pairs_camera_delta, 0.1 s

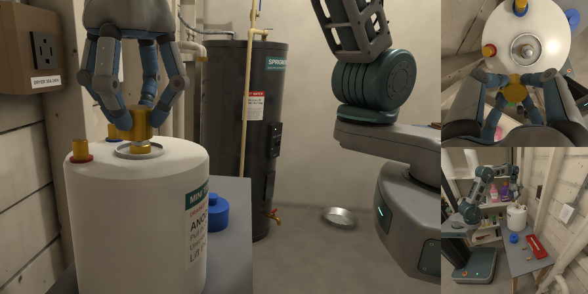R -114 -44 386, -4 96 29, 98 9 -16, 37, tips 0 -26 155, 28 0 156, 0 29 157, -28 0 157. Camera 399, 4 -96 -29

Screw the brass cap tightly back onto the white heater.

position x=-5 y=-16 z=+23 rotation rx=+0.4 ry=-7.5 rz=-2.3 grip=-15 thumb thumb_x=+0 thumb_y=+38 thumb_z=-27 index index_x=-54 index_y=+0 index_z=-49 middle middle_x=+0 middle_y=-56 middle_z=-50 ring ring_x=+56 ring_y=+0 ring_z=-51
